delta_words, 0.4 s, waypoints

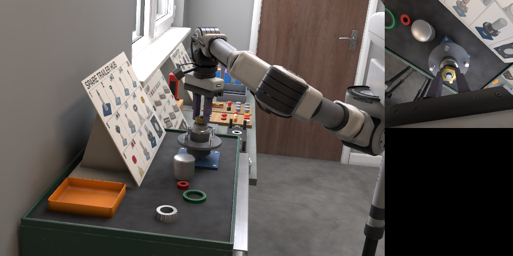R 55 434 1356, 0 100 0, -70 0 72, 29. Base. Camera 567, 2 33 95, 100 -7 0

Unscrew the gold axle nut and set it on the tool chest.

R right 0 ccw 37 open 13 B500500500
